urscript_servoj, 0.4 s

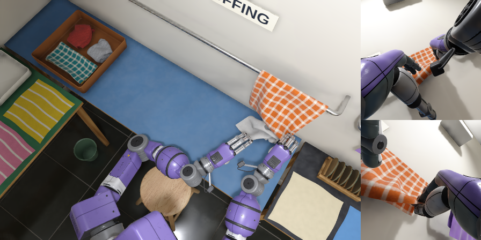R joints 135 -1 -85 40 -35 -24 120, 846 96 1109, 91 33 -27, 25 9 96, 0, tips 15 39 125, 21 50 126, 5 49 126, -13 47 121. L joints 106 39 -50 115 -9 -70 63, 691 152 1046, 90 8 -44, -43 -4 -90, 93, tips 15 7 124, 21 -100 126, 4 -100 126, -13 -100 122. Torso joints 217. Base. Camera 336 1 2126, 17 31 -93, 89 -46 1
servoj([2.3545, -0.0202, -1.4753, 0.6943, -0.6165, -0.4274, 2.0860]) # right
rq_move(255) # right
set_thumb([0.015, 0.039, 0.125]) # right
set_index([0.021, 0.050, 0.126]) # right
set_middle([0.005, 0.049, 0.126]) # right
set_ring([-0.013, 0.047, 0.121]) # right
servoj([1.8417, 0.6767, -0.8785, 2.0088, -0.1595, -1.2235, 1.0931]) # left
rq_move(9) # left
set_thumb([0.015, 0.007, 0.124]) # left
set_index([0.021, -0.100, 0.126]) # left
set_middle([0.004, -0.100, 0.126]) # left
set_ring([-0.013, -0.100, 0.122]) # left
set_torso([0.217])
set_base([0.000, 0.000, 0.0000])

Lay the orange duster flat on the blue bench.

servoj([2.3547, -0.0203, -1.4754, 0.6938, -0.6156, -0.4267, 2.0855]) # right
set_thumb([0.020, 0.079, 0.103]) # right
set_index([0.018, 0.026, 0.113]) # right
set_middle([0.005, 0.036, 0.119]) # right
set_ring([-0.013, 0.047, 0.122]) # right
servoj([1.8137, 0.7378, -0.8460, 2.0004, -0.1502, -1.1384, 1.1100]) # left
rq_move(10) # left
set_ring([-0.013, -0.101, 0.122]) # left
set_base([0.000, 0.000, 0.0001])
